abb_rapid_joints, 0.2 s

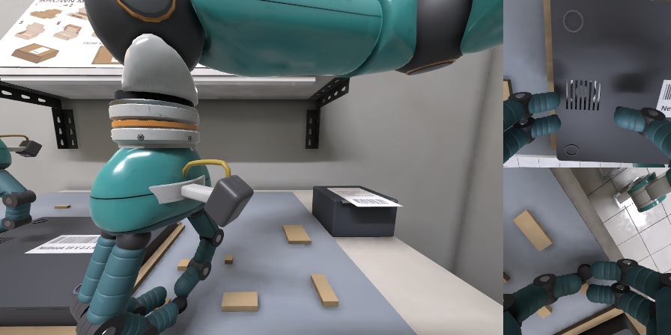R joints 118 27 -84 114 90 -80 -38, 325 73 829, 0 1 -100, -87 50 0, 5, tips 0 -13 129, 12 11 130, -12 6 129. L joints 66 102 -44 119 -83 79 -51, 413 382 853, 0 0 -100, 1 -100 0, 47, tips 0 32 129, 12 -31 131, -12 -31 131. Torso joints 392. Base. Head 0 8. Camera 189 0 977, 99 0 -14, 0 -100 0
T_ROB_R: MoveAbsJ [117.8,26.6,-83.8,113.5,89.6,-80.1,-37.8], vmax, fine, tool0;
T_ROB_R: g_MoveTo 5.1;
T_ROB_R: Set_thumb [0.0,-13.5,129.2];
T_ROB_R: Set_index [11.5,11.0,130.3];
T_ROB_R: Set_middle [-11.5,6.4,129.4];
T_ROB_L: MoveAbsJ [65.5,101.7,-44.4,119.3,-83.0,79.2,-50.6], vmax, fine, tool0;
T_ROB_L: g_MoveTo 46.5;
T_ROB_L: Set_thumb [0.0,32.4,128.9];
T_ROB_L: Set_index [11.5,-31.4,131.1];
T_ROB_L: Set_middle [-11.5,-31.1,130.5];
Set_torso [391.6];
Set_base [0.0,0.0,0.0];
Set_head [-0.1,7.9];

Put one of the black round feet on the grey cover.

T_ROB_R: MoveAbsJ [118.6,27.0,-82.6,113.7,91.0,-81.0,-38.0], vmax, fine, tool0;
T_ROB_R: g_MoveTo 1.7;
T_ROB_R: Set_thumb [0.0,-11.6,128.2];
T_ROB_R: Set_index [11.5,8.0,129.3];
T_ROB_R: Set_middle [-11.5,6.1,129.5];
T_ROB_L: g_MoveTo 46.6;
T_ROB_L: Set_thumb [0.0,32.3,129.0];
T_ROB_L: Set_index [11.5,-31.9,130.8];
T_ROB_L: Set_middle [-11.5,-31.4,131.0];
Set_base [-0.1,0.2,0.0];
